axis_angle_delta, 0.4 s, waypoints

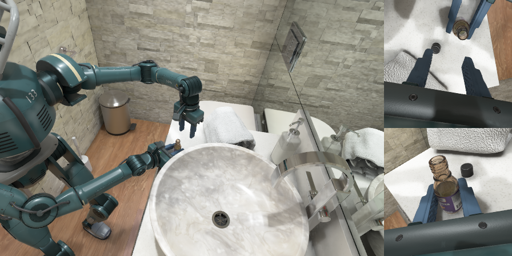R 450 356 891, 29 92 -25, 95 -30 -1, 31. L 472 379 985, 2 0 -100, -97 22 -2, 45. Camera 749 -205 1608, -29 67 -68, 87 48 9

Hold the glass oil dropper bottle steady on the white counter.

right position: 0.0 0.0 -0.1; rotation: -0.93 0.33 0.18 0.3; gripper: 0.0
left position: -2.5 -2.6 -3.1; rotation: -0.75 0.66 -0.05 0.6
